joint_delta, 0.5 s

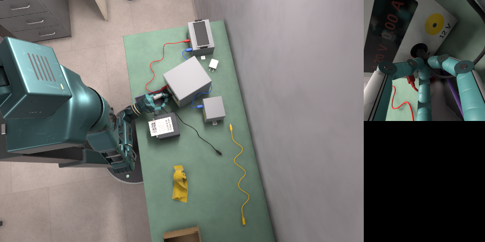R joints -91 -29 95 -112 -77 -61, 299 178 42, 83 34 -44, -41 -16 -90, 2, tips 0 -10 151, 13 8 151, -2 1 150. Torso joints 698. Base. Camera 326 -204 1253, 3 19 -98, 99 -17 0

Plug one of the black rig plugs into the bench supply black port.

R523501499487520510506t500517489i477487485m520488484 B500500500
